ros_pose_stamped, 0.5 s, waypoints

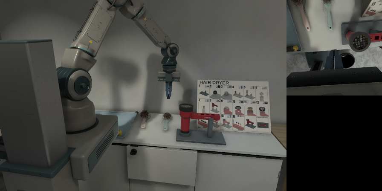R 432 -317 243, 0 0 -100, 3 -100 0, 2. Base. Camera -568 -400 557, 93 20 -31, 21 -98 -2
pose: {position: {x: 0.4320, y: -0.3169, z: 0.2432}, orientation: {x: -1.000, y: -0.013, z: -0.002, w: 0.001}}
gripper: {position: 0.0023}
base: {forward: 0.0000, left: 0.0000, turn_left: 0.000}

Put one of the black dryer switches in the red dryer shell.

pose: {position: {x: 0.4421, y: -0.4471, z: 0.2394}, orientation: {x: -1.000, y: -0.013, z: -0.003, w: 0.000}}
gripper: {position: 0.0000}
